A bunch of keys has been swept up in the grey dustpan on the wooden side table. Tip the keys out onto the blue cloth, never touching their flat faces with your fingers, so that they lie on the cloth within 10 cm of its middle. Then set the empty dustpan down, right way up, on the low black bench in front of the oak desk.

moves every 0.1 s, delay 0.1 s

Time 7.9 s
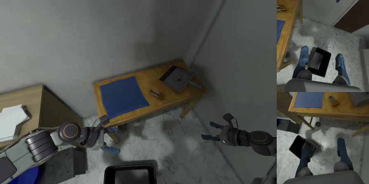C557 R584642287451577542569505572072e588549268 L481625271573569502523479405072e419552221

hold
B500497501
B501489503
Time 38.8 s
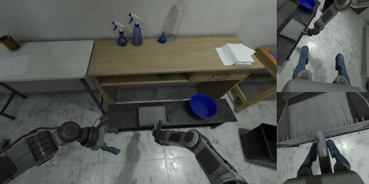C557 R534733315495579561600500508021e562633270 L481625271573569502523479405072e419552221

R500509503
hold
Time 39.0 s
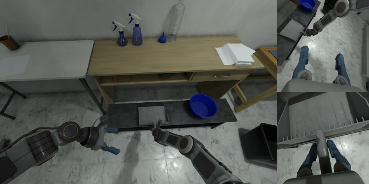C557 R534736317495579561600500508021e558638266 L481625271573569502523479405072e419552222

hold
hold
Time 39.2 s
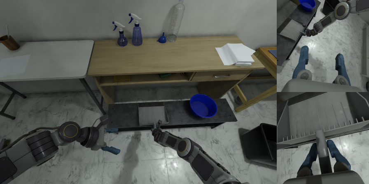C557 R534737317495579562600500508021e557639264 L481625271573569502523479405072e419552222

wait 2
R500502500
R500504501
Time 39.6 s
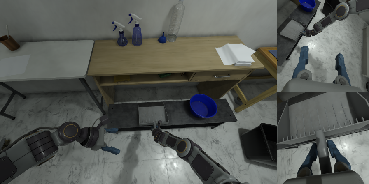C557 R534737317495579562600500508021e557639264 L481625271573569502523479405072e419552222

R500506500
R499506500e485513479
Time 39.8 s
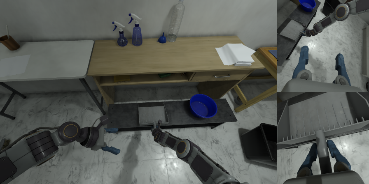C557 R534738317495579562600500508021e556640263 L481625271573569502523479405072e419552222

R499505500e488511481
Re493508487
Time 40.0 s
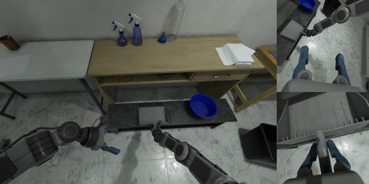C557 R534739317495578562600500508021e554642259 L481625271573569502523479405072e419552222

R500501500
hold
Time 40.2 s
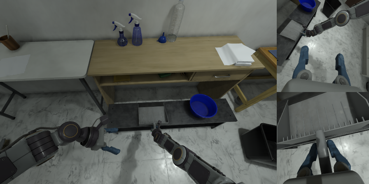C557 R534740317495578562600500508021e552643257 L481625271573569502523479405072e419552222

hold
R500499500501500500500
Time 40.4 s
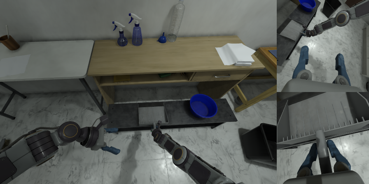C557 R534740317495578562600500508021e552644256 L481625271573569502523479405072e419552221

R500500500
hold
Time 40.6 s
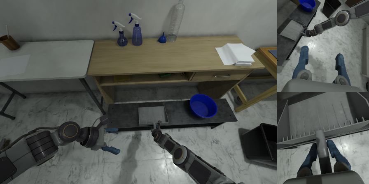C557 R534740317495578562600500508021e553643257 L481625271573569502523479405072e419552221

R500500500500500500500
hold
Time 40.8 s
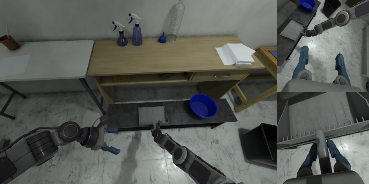C557 R534740317495578563600500508021e552644256 L481625271573569502523479405072e419552221

hold
R501500501498500500531
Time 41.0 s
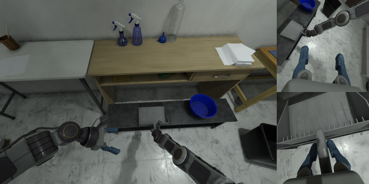C557 R534740317495578563600500508021e552644256 L481625271573569502523479405072e419552221

hold
hold
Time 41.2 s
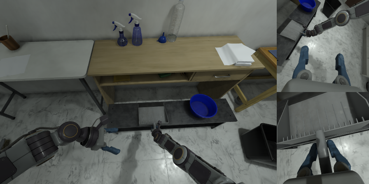C557 R534740317495578562600500508021e553643257 L481625271573569502523479405072e419552221

hold
hold
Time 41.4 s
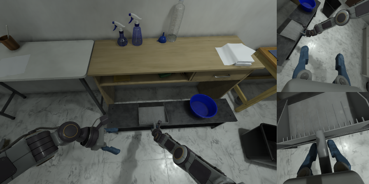C557 R534740317495579562600500508031e553643257 L481625271573569502523479405072e419552221

hold
hold
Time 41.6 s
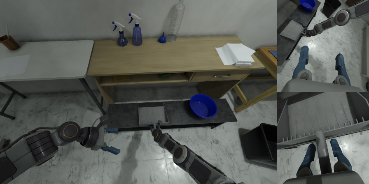C557 R534740317495579562600500508049e553643257 L481625271573569502523479405072e419552221

hold
R500499499
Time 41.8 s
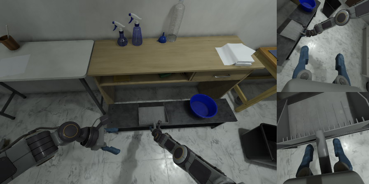C557 R534740317495579561600500508052e553643257 L481625271573569502523479405072e419552221

R500493496
R501485492
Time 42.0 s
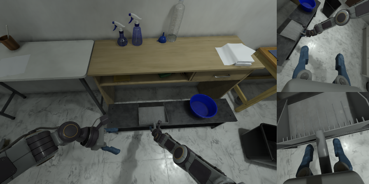C557 R534740317495579561600500508052e553643258 L481625271573569502523479405072e419552221

R502474488
R502463481
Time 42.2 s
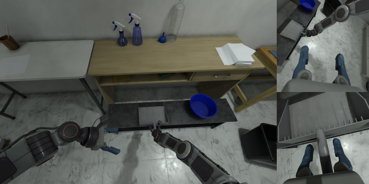C557 R534738316495579562600500508052e558640263 L481625271573569502523479405072e419552222

R502455477
R501451474
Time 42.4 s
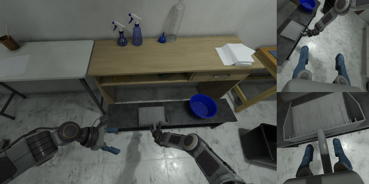C557 R534733313495579562600500508052e565634270 L481625271573569502523479405072e419552221

R501454477
R501462481
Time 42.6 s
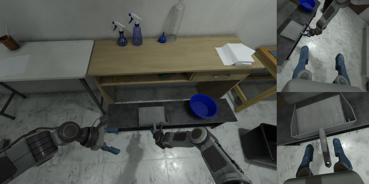C557 R535722308495579561600500508052e574625276 L481625271573569502523479405072e419552221

R500474487
R500486493
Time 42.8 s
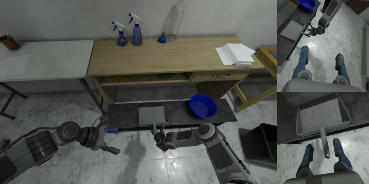C557 R535717305495579561600500508052e576623277 L481625271573569502522479405072e419552221

hold
hold
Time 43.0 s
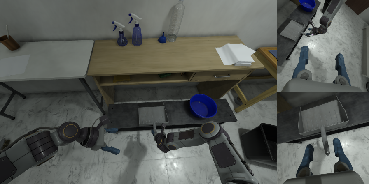C557 R535714303495579561600500508052e578622278 L481625271573569502523479405072e419552221

hold
hold
hold
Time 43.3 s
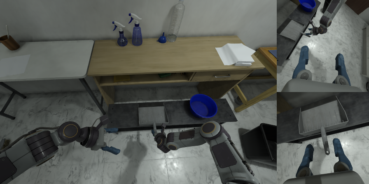C557 R535714303495579561600500508052e579621278 L481625271573569502523479405072e419552221

R500500499
R499500499
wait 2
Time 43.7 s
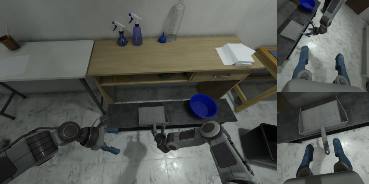C557 R535714303495579561600500508052e579621278 L481625271573569502523479405072e419552221

R500500500
hold
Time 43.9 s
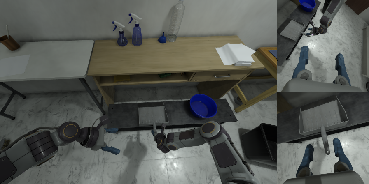C557 R535714303495579561600500508052e578622278 L481625271573569502523479405072e419552221

hold
hold
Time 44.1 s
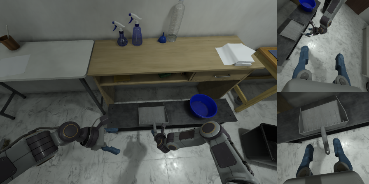C557 R535714303495579561600500508052e579622278 L481625271573569502523479405072e419552221

hold
hold
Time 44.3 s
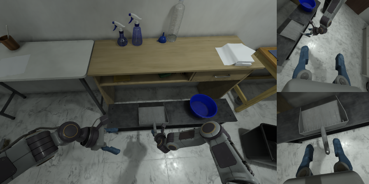C557 R535714303495579561600500508052e579622278 L481625271573569502523479405072e419552221

hold
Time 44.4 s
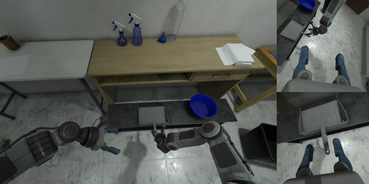C557 R535714303495579561600500508052e579622278 L481625271573569502523479405072e419552221

hold
hold
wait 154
done
